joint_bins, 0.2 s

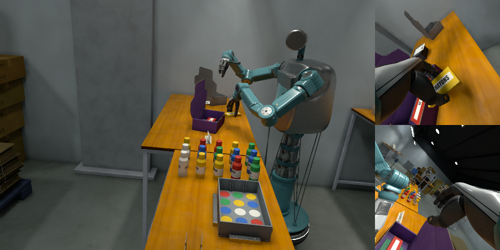R joints 61 40 -30 104 99 -63 -24, 497 -102 353, 19 54 -82, 27 77 57, 34, tips 15 22 124, 21 71 125, 4 71 125. L joints 52 19 -59 107 53 -75 1, 408 -29 104, 0 0 -100, -35 93 0, 52, tips 15 -13 124, 21 -80 125, 4 -80 125. Torso joints 377. Base. Camera 700 1770 658, 0 -94 -34, -100 -2 6

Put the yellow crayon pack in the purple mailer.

128 128 128 128 128 128 128 90 128 128 128 128 128 128 128 128 128 134 122 133 123 116 120 151 98 128 128 128 128 128 128 128 128 128 128 128 128 128
